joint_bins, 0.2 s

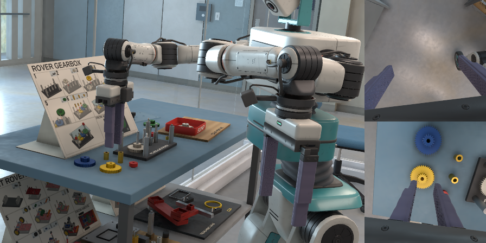R joints 83 19 -78 75 -99 98 -87, 534 -93 934, -1 0 -100, -62 -78 1, 34. L joints 94 -7 82 109 83 96 77, 314 517 994, 0 0 -100, 0 -100 0, 128. Torso joints 366. Base. Camera 756 1340 1351, -27 -93 -23, -96 26 8

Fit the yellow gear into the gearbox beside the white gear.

122 124 124 122 123 121 126 67 128 128 128 128 128 128 128 255 128 128 128 128
